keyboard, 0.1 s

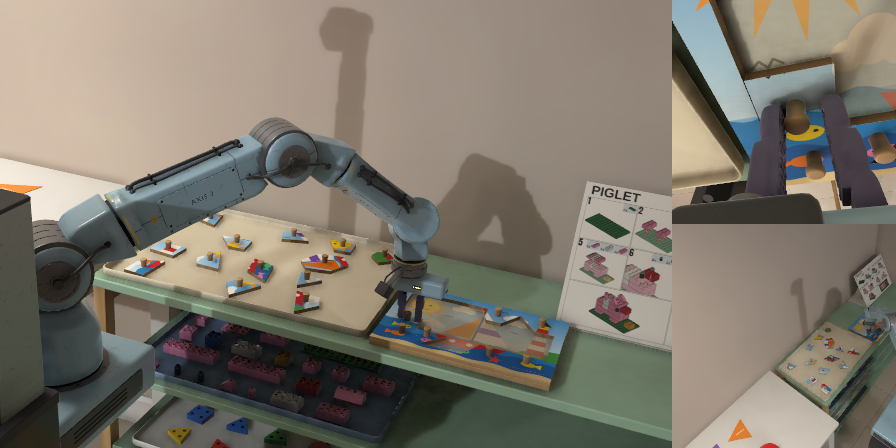R 189 823 1515, 1 100 0, 93 -1 -37, 22. Base. Camera 859, 3 39 92, 100 -7 0

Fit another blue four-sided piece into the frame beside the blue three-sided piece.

> a1 r1
